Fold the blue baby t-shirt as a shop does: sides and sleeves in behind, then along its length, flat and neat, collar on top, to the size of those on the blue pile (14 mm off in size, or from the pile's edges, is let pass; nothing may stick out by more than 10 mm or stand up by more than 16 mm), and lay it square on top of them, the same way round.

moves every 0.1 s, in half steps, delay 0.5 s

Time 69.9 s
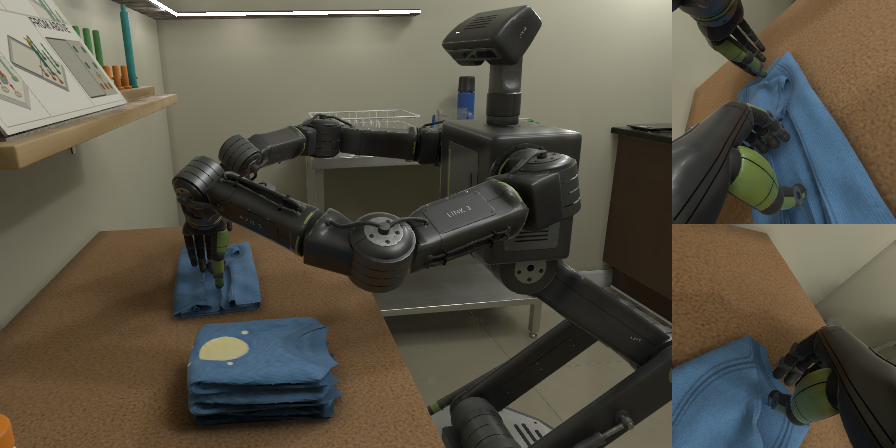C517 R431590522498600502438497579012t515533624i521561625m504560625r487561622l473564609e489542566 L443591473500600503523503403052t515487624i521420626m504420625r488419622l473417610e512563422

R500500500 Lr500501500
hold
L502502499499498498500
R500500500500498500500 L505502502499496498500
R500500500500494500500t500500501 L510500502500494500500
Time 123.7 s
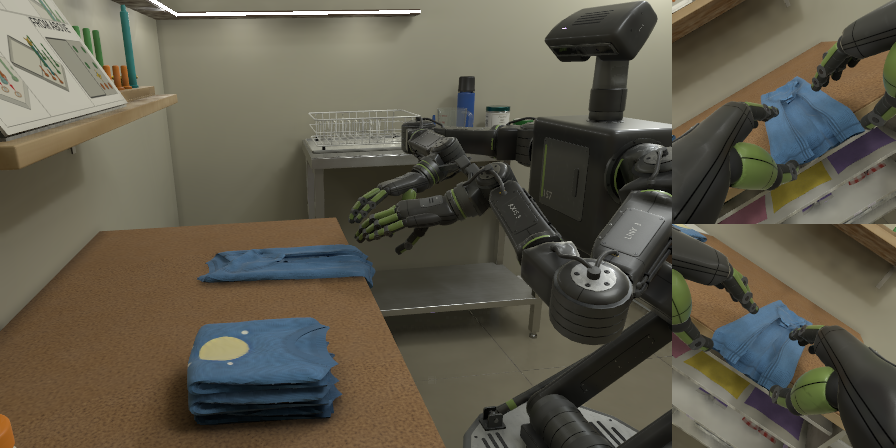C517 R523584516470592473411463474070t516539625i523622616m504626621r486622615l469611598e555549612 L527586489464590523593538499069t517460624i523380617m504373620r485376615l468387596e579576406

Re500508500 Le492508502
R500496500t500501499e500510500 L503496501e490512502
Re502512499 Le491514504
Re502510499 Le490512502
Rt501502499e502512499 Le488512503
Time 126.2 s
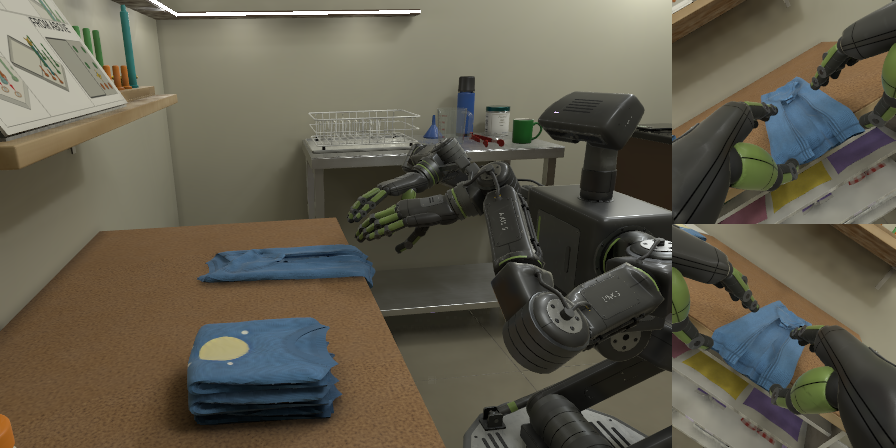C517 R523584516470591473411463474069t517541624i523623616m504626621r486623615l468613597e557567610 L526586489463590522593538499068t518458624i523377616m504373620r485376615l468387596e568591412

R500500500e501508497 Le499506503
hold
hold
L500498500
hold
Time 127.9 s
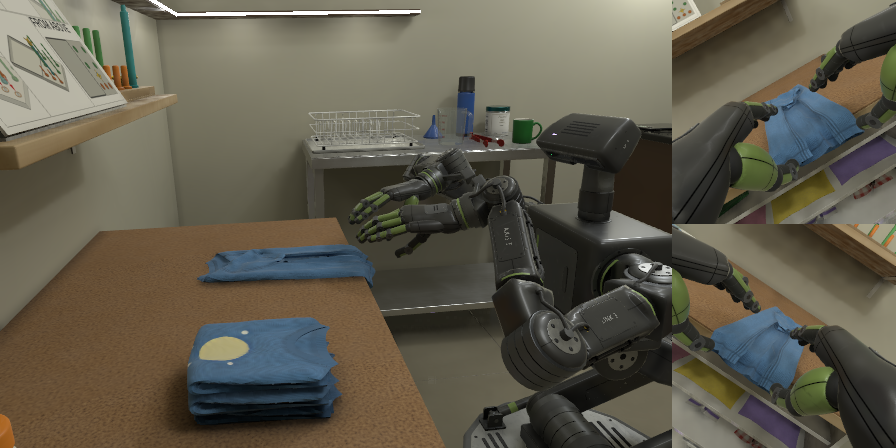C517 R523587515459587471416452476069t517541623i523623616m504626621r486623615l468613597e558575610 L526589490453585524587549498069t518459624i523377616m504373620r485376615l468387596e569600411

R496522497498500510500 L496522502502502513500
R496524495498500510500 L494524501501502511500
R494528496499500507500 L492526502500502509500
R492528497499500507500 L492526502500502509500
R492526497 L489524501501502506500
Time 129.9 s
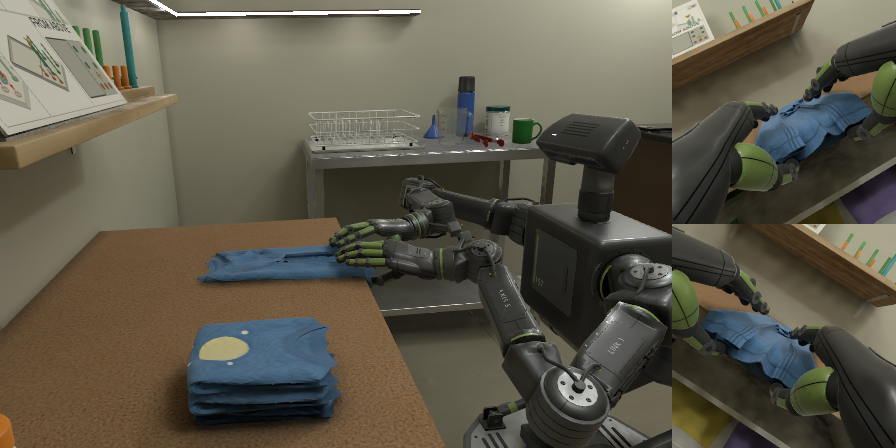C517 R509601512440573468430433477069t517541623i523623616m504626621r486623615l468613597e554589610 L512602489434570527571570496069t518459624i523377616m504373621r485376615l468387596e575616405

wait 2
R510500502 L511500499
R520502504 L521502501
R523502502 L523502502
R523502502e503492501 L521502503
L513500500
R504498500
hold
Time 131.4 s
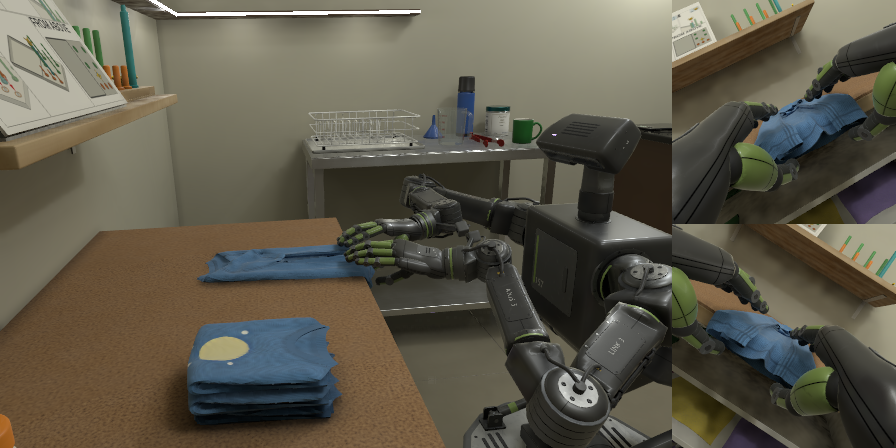C517 R514602513440573468430432477069t517541623i523623616m504626621r486623615l468613597e555588611 L517603490434570527571570496069t518459624i523377616m504373621r485376615l468387596e576616405

Lm500493495r499492492
Li501494496m500495497l499496496
Lm500496498l498495495
Lt495501501i501495496m500496497l498495495
Lt494502501i500495496m500496497l499496496
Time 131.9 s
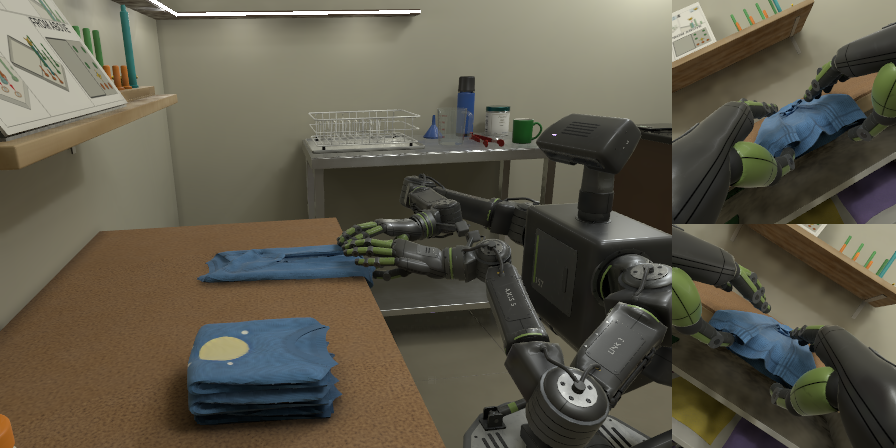C517 R514602513440573468430432477069t517541623i523623616m504626621r486623615l468613597e555588611 L517603490434570527571570496063t521445618i524375615m504358611r483362605l465385594e575616405

Lt495503502i500495496l499497496
Lt498503502i500495496m500499499
Lt499503502i501495496l500501500
Lt499503502i501495495l500501501
Rt501506498i501504497m500505498r499504498l498502498 Li501495495
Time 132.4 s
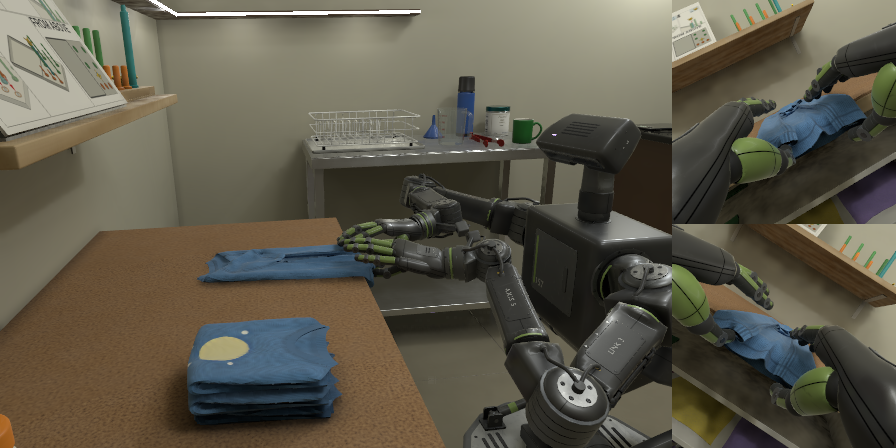C517 R514602513440573468430432477069t517541623i523623616m504626621r486623615l468613597e555588611 L517603490434570527571570496068t516443617i525370611m504350606r483357599l463378587e575616405

Rt503516494i502506496m500514492r498513491l496503497 Li500495495
Rt503515493i502506495m500514491r498513491l496503497 Lt499501500i500495495
Rt502511495i501506495m501513491r498512490 Lt499500500i500496495
Ri501505496m501508494r498508492l499504497 Lt500499500i501497496
Rm500506496l499504496 Lt501498499i501497496
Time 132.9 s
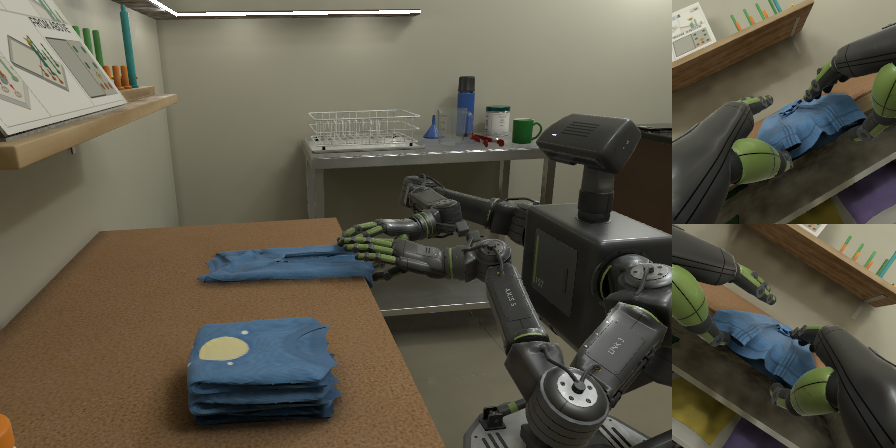C517 R514602513440573468430432477069t517542623i523623615m504628620r486624614l468613596e555588611 L517603490434570527571570496077t514448620i526363605m504349605r483357599l462377586e575616405

Ri501505495m500505496l499504496 Lt500499500i501496495
Rt499499500i500505495m500504496l498504496
Rt496498501i500505495l498504495 Lt500500499
Rt494497502l499504496 Lt500501500
Rt494497502m500501500l499504496
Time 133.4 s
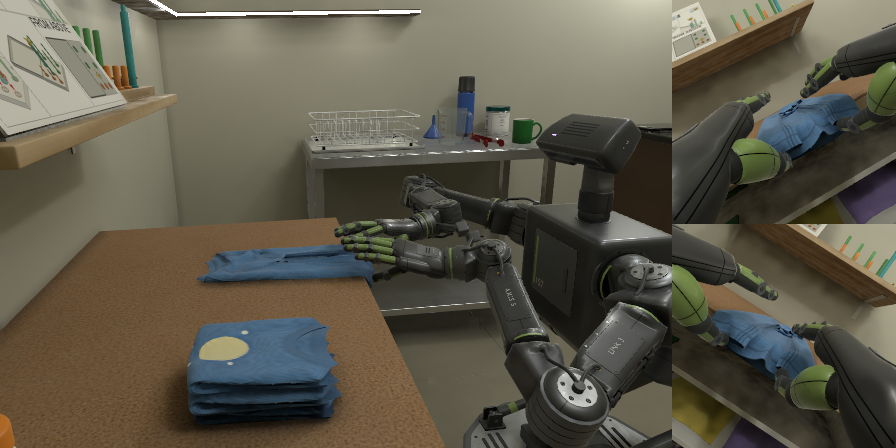C517 R514602513440573468430432477066t520558617i525632609m505646608r483642600l465616594e555588611 L517603490434570527571570496078t513448620i526360601m504349605r483357599l462378586e575616405

Rt496497502i501505495 Lt501499500
Rt497497501l499502497 Lt501499500
Ri501505495l499500500 Lt500499499
Ri500505495l500499501
Rt501501500i500504495
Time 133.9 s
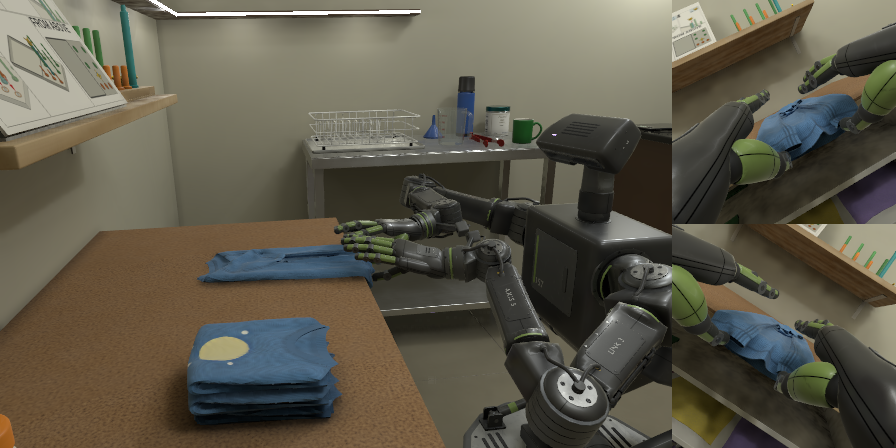C517 R514602513440573468430432477073t514555618i525635606m504651604r482642600l463621588e555588611 L517603490434570527571570496080t513448620i527358599m504349605r483357599l462378586e575616405

Rt502502499i500503496 Lt501499499
Ri501503496 Lt504499500
Ri501504495 Lt499513504
Rt501502499 Lt499513505
Lt499512504
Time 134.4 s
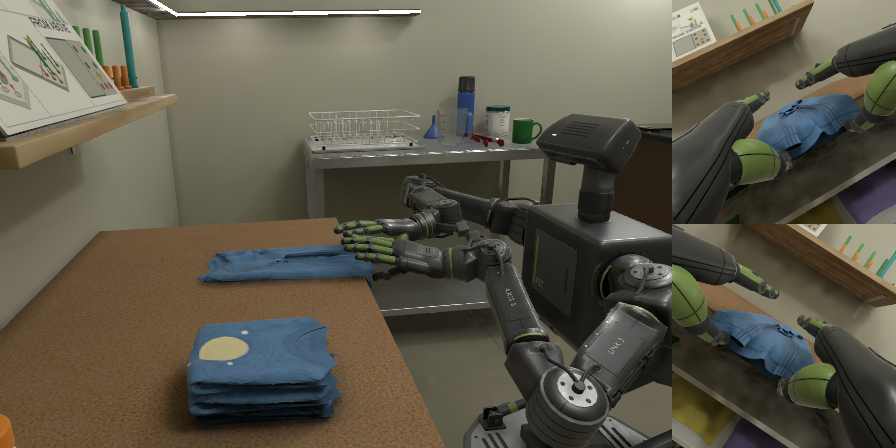C517 R514602513440573468430432477078t512553619i526641601m504651605r482642600l462622587e555588611 L517603490434570527571570496078t513447619i527358599m504349605r483357599l462378586e575616405

Lt499511503
Rt499500500 Lt499510502
hold
Rt500499500 Lt499505501
hold
Rt500499500 Lt499501500
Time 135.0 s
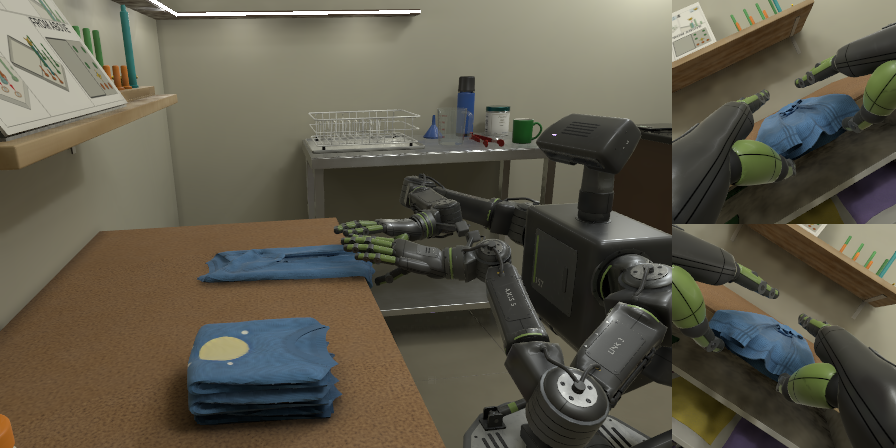C517 R514602513440573468430432477076t514555618i527642599m504651605r482642600l462622587e555588611 L517603490434570527571570496090t514459623i527358599m504349605r483357599l462378586e575616405

Rt500501500 Lt499497499
Rt500501500 Lt501495499
Rt499500500 Lt503496499
Rt504503499
Rt499488504
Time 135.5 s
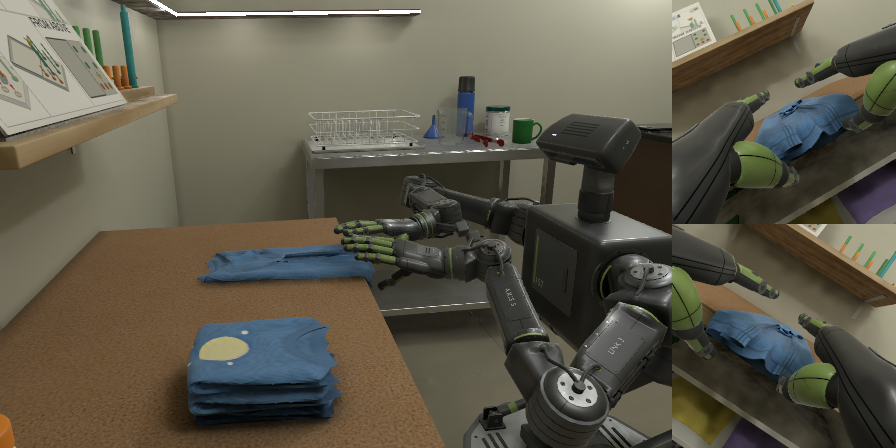C517 R514602513440573468430432477077t514555618i527642599m504651605r482642600l462622587e555588611 L517603490434570527571570496096t513469626i527358599m504349605r483357599l462378586e575616405

Rt499489504 Lt501501500
Rt500489504 Lt501502501
Rt499488503
Rt499489503
hold
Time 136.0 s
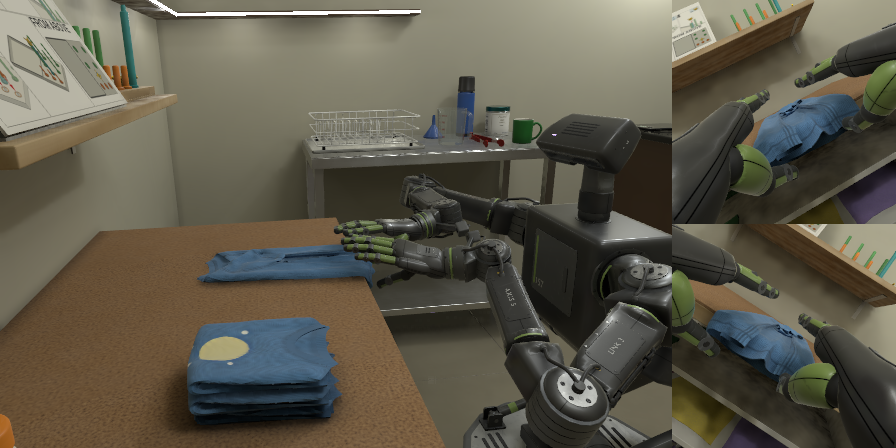C517 R514602513440573468430432477076t515556618i527642599m504651605r482642600l462622587e555588611 L517603490434570527571570496096t515465625i527358599m504349605r483357599l462378586e575616405

Rt499496501
Rt499498501
Lt500503500
Rt499501500 Lt500503501
Rt502501499 Lt500503501
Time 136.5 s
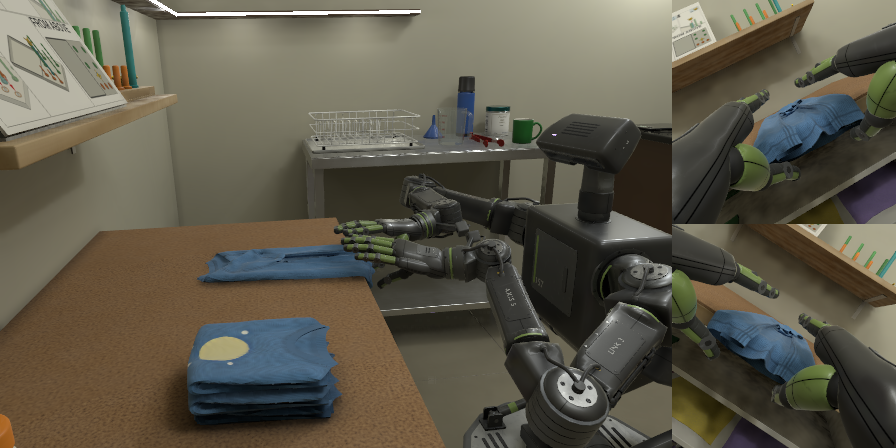C517 R514602513440573468430432477095t513537624i527642599m504651605r482642600l462622587e555588611 L517603490434570527571570496096t516467626i527358599m504349605r483357599l462378586e575616405

Rt503501499 Lt500503502
Lt500504501
Lt501504501
Rt501500500 Lt498504500
Rt501499501 Lt497500500
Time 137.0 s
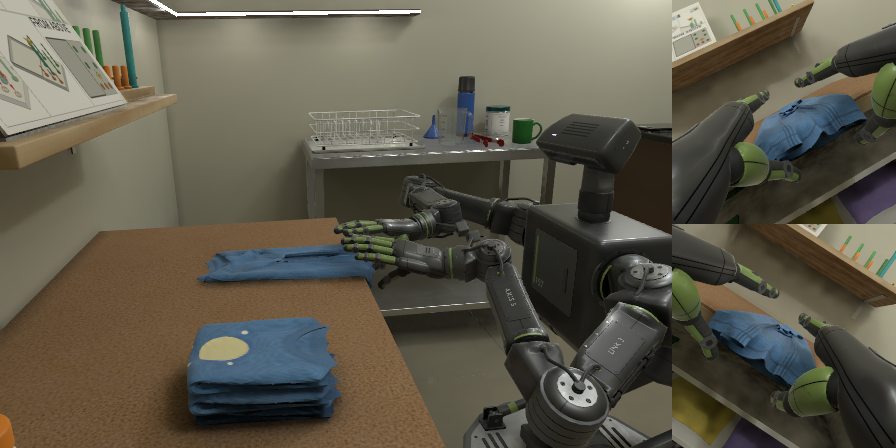C517 R514602513440573468430432477096t512535625i527642599m504651605r482642600l462622587e555588611 L517603490434570527571570496096t516470626i527358599m504349605r483357599l462378586e575616405

hold
Rt501499501
Lt500498499
hold
hold
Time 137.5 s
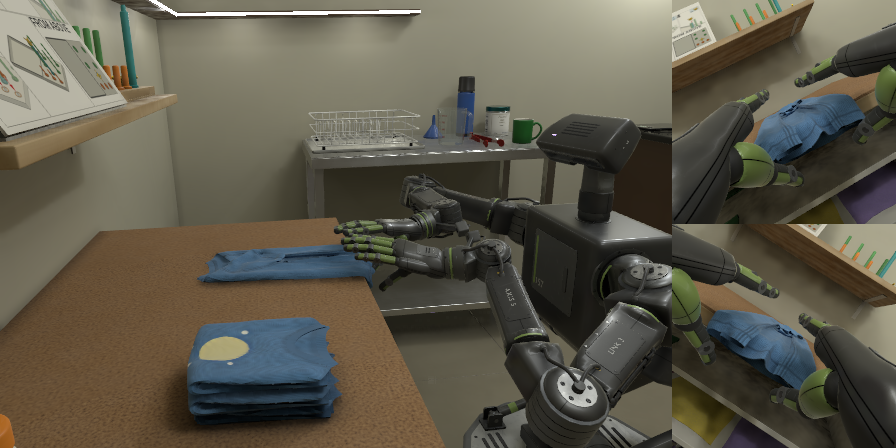C517 R514602513440573468430432477096t515535624i527642599m504651605r482642600l463622587e555588611 L517603490434570527571570496096t515475628i527357598m504349605r483357599l462378586e575616405

Lt499502500
Rt500497500 Lt500503501
Rt500497501 Lt500503501
Rt500497501 Lt500501500
Rt500497501 Lt500499500
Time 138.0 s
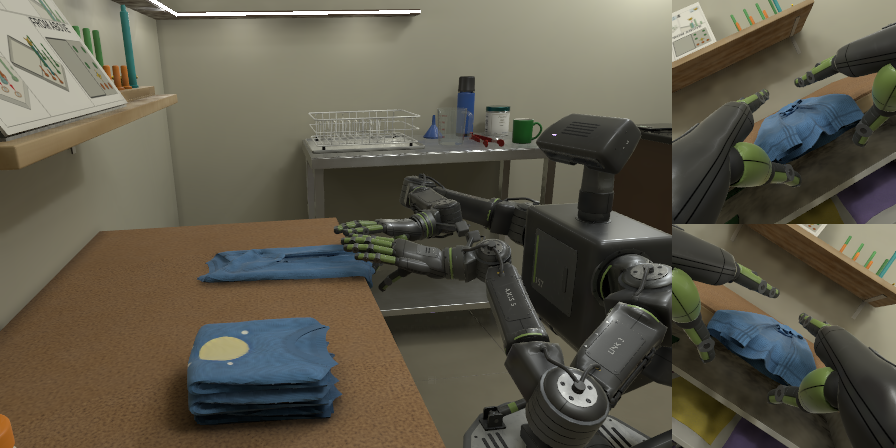C517 R514602513440573468430432477096t516533626i527643598m504651605r482642600l463622587e555588611 L517603490434570527571570496096t513472627i527357598m504349605r483357599l462378586e575616405

Rt500496501 Lt500498500
Rt499496501
Rt498496501
Rt497496500 Lt500499500
hold
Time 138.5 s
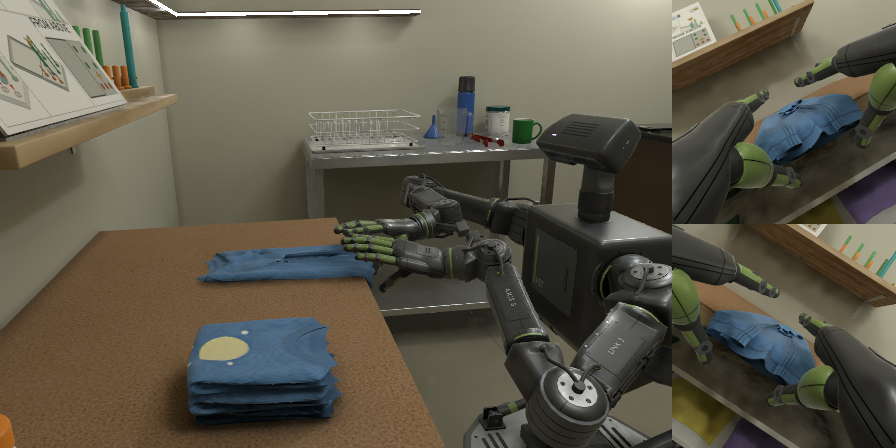C517 R514602513440573468430432477096t516530627i527643598m504651605r482642600l463622587e555588611 L517603490434570527571570496096t513475627i527357598m504349605r483357599l462378586e575616405

hold
Rt499499500
Rt500499500
Rt500499500 Li500499499
hold
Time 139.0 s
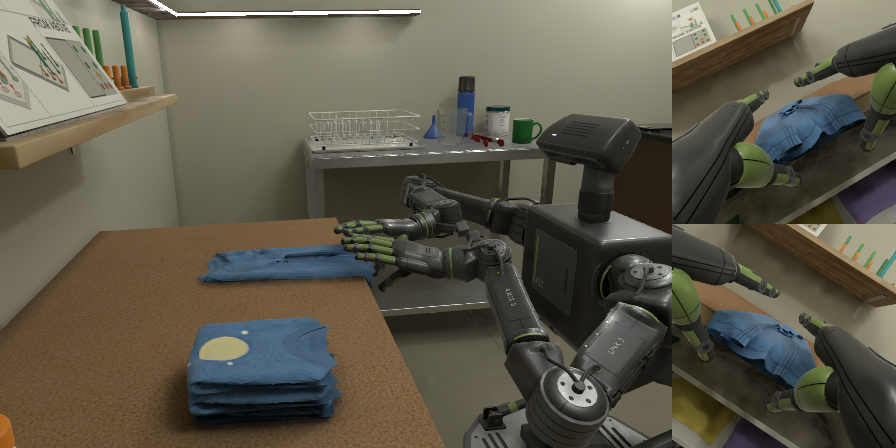C517 R514602513440573468430432477096t513523627i527643598m504651605r482642600l463622587e555588611 L517603490434570527571570496096t513472628i527357598m504349605r483357599l462378586e575616405

Lt500499499
hold
Ri500501499
Lt500502501
R504494500t502493498i498482515m499473517r503475518l504487512 L504496498t501511500i497519517m500527518r502526518l504513513
R514476502t501477497i494451528m499448520r505460521l509475519 L513476500t501523498i494549528m500552520r504541521l510525520
R521458503t502472497i495468522m500463514r504467517l509484513 L521458503t500534497i495532522m500535515r504526515l509517514
R516466501t498478498m500480504r502485506l505493505 L517468503t497525497i498514508m500517504r503515506e491472504
Rt501487498i499496502 L507486501t499517497i499504502m500504500
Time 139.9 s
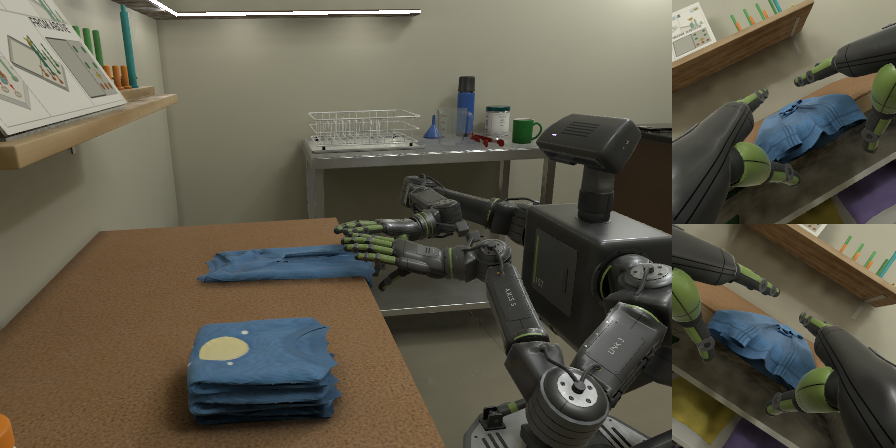C517 R514602513440573468430432477096t513522627i527643597m504651605r482642600l463622587e555588611 L517603490434570527571570496096t513472627i527356597m504349605r483357599l462378586e575616405

Ri500496502 Lt502508498i500505502
Ri500497501 Lt503504499i500503501
hold
hold
Lt503486501i501493497m500487497r498486495l497493496
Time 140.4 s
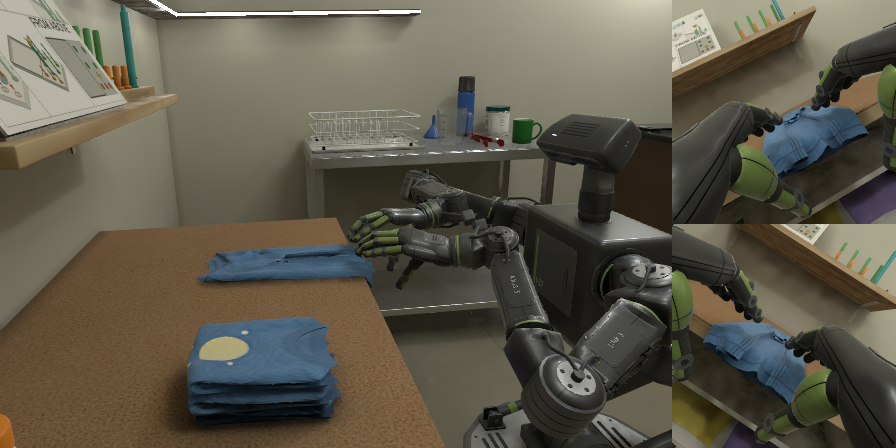C517 R517596513440573468430432477096t514493625i521607624m504605625r487605622l472603603e555585610 L520597490433570527571570496096t512506625i521394624m504394625r488394621l472397603e574612406

Lt504475503i502494498m500485497r497486495l496496497
Lt504468502i502494498m500485496r497486494l496496497
Lt503472500i501494497m500485494r498486493l497495496
Lt502477498i501494497m500486493r499487492l497492494
Li501494497m500488494r499487491l497492493
Lm500493497r499489492l497493494
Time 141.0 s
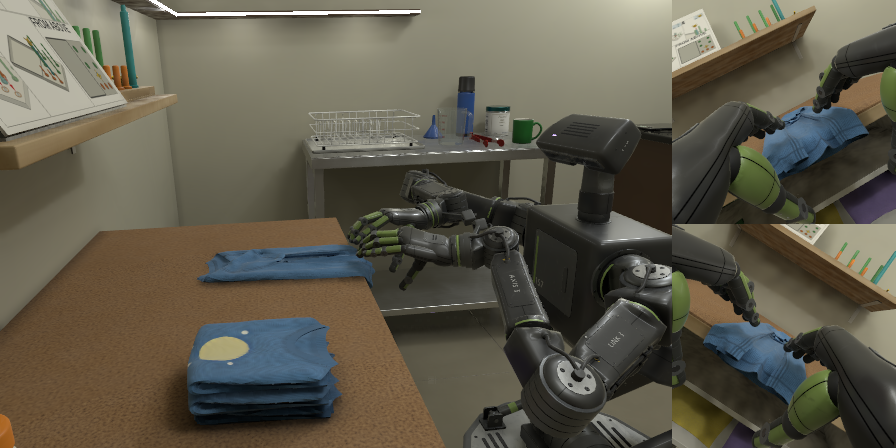C517 R517596513440573468430432477096t515491624i521604625m504604625r487605622l472603603e555585610 L520597490434570527571570496094t516502625i521397625m504389624r487388620l470394601e574612406

Li500494497m500495498l498493493
Li500494497m500496498r500496497l498495494
Li500494497m500496498l499497496
Lt500499500i501494497m500496499l499497496
Lt501497499i501494497m500497499
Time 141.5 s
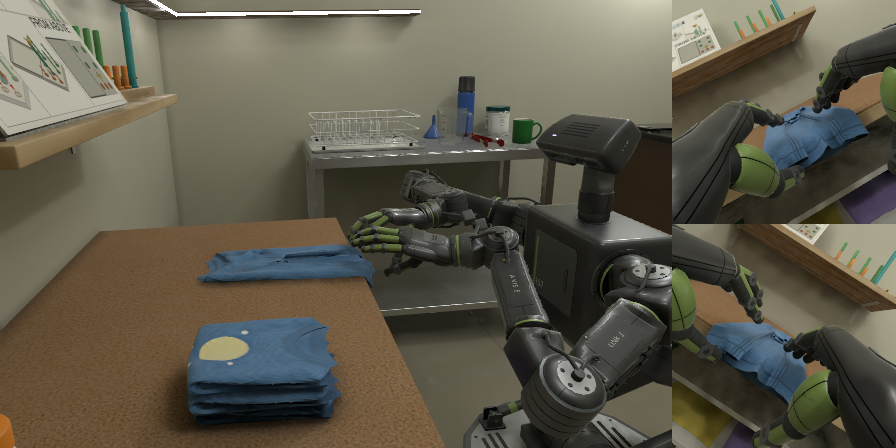C517 R517596513440573468430432477096t515490624i521604625m504604625r487605622l472603603e555585610 L520597490434570527571570496071t521466625i523392623m504367615r484366608l465384593e574612406

Rt501508501i500508497m500509499r500509498l499505497 Lt500498499i501494497m500496498l499497496
Rt503522502i502510496m501515497r498514495l497507496 Lt500501500i500494497m500496497l499497496
Rt504533502i502507497m501515496r498514494l496504497 Li500494497m500496498
Rt503529501i502506497m501515495r498514493l496504497 Li500494497m500497498l499497496
Rt503524499i501506497m500514494r498513492l497504497 Li500494497m500498499
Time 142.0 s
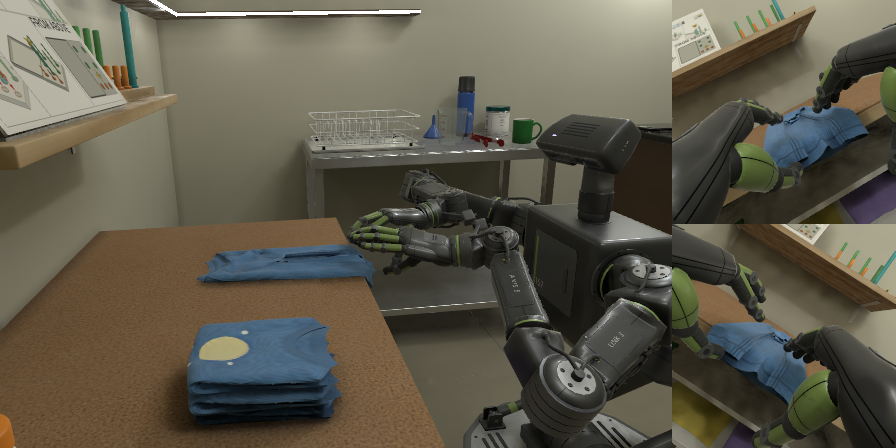C517 R517596513440573468430432477096t515490624i521604625m504604625r487605622l472603603e555585610 L520597490434570527571570496074t520464624i523390622m504361612r483360603l463380589e574612406

Rt502515499m500514493r499513491l498504497 Lt500502500i501494496l499497496
Ri501506497m500511494r499511492l499504497 Lt500502501i501494497
Ri501506497m500508496l499504497 Lt501502501i501494496
Ri500506496m500506497r499505496 Lt503503501
Ri500506497m500505498l499504497 Lt503505502i500493495
